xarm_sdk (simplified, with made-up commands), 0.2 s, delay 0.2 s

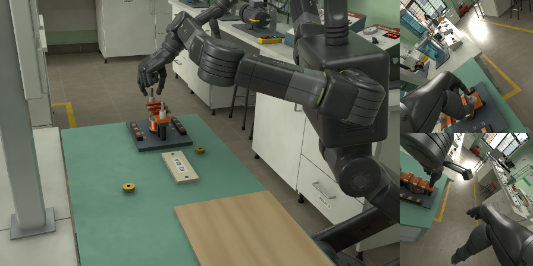R 415 -287 219, 0 0 -100, 100 0 0, 96, tips 15 -12 123, 21 106 124, 4 106 125, -13 107 122, -28 104 102. L 574 -95 121, 0 0 -100, -94 -33 0, 14, tips 15 -26 124, 15 -67 125, 7 -44 66, -10 -42 59, -22 -41 54. Base. Camera 436 1139 556, -1 -91 -42, -100 0 2
right.set_servo_cartesian([414.7, -286.9, 218.6, -179.9, -0.1, 90.0])
right.set_gripper_position(850)
right.move_thumb(14.9, -12.0, 123.1)
right.move_index(21.1, 105.6, 124.2)
right.move_middle(3.9, 106.3, 125.3)
right.move_ring(-12.6, 106.7, 121.6)
right.move_little(-28.2, 104.4, 102.2)
left.set_servo_cartesian([574.2, -94.7, 120.5, 180.0, 0.0, -70.7])
left.set_gripper_position(127)
left.move_thumb(14.8, -25.8, 124.0)
left.move_index(14.8, -66.7, 125.5)
left.move_middle(6.6, -43.6, 66.0)
left.move_ring(-10.4, -41.8, 58.9)
left.move_little(-22.1, -40.7, 53.6)
base.move(0.0, 0.0, 0.0)

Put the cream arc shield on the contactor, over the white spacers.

right.set_servo_cartesian([414.4, -286.8, 218.7, -179.8, 0.0, 90.0])
left.set_servo_cartesian([552.5, -36.7, 159.5, 180.0, 0.0, -70.7])
left.set_gripper_position(394)
left.move_thumb(14.8, -5.5, 124.1)
left.move_index(15.0, -87.5, 125.6)
left.move_middle(6.6, -43.4, 73.0)
left.move_ring(-10.4, -40.6, 64.6)
left.move_little(-21.9, -40.1, 57.2)
base.move(-0.1, 0.0, 0.0)
